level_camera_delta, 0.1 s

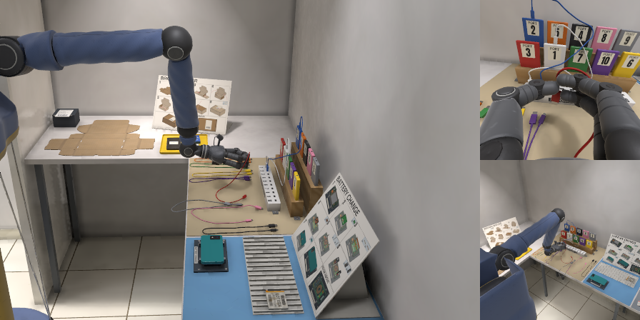R 61 890 1963, 98 19 9, 10 -3 -99, 0, tips 0 -13 159, 15 4 158, -15 11 161. Base. Camera 1012, 1 42 91, 100 -3 0

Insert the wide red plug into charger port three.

R509485508491499484500t500507496i500497498m500493497
